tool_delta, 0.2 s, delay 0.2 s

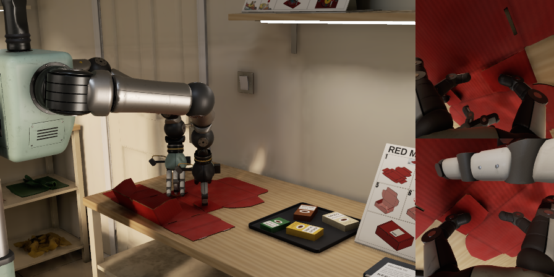R -32 665 1842, -1 98 20, -4 -20 98, 47, tips 0 -33 131, 23 101 131, 0 32 131, -23 102 129. L -131 665 1905, 0 98 -21, -3 21 98, 46, tips 0 33 131, 23 -103 129, 0 -31 130, -23 -103 129. Base. Camera 685, -1 24 97, 100 3 0

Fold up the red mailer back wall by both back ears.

R486489439500501494499t500500499i500503497m500500500r500501499 L515510440500499494499t500500499i500499500m500500500r500500500 B500500500
